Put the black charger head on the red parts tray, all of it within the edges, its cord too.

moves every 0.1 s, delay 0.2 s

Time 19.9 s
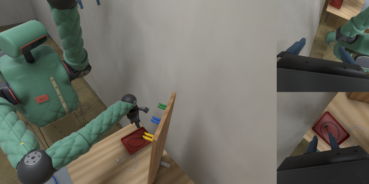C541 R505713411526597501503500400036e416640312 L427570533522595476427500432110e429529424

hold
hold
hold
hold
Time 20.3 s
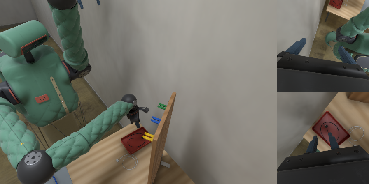C541 R505713411526597501503500400036e416640312 L427570533522595476427500432110e429529424

hold
hold
hold
hold
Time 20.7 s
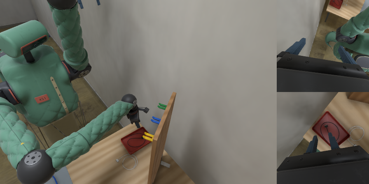C541 R505713411526597501503500400036e416640312 L427570533522595476427500432110e429529424

hold
hold
hold
hold
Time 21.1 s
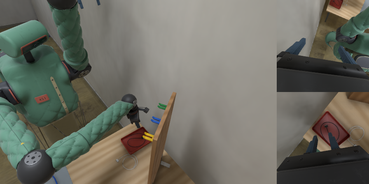C541 R505713411526597501503500400036e416640312 L427570533522595476427500432110e429529424

done
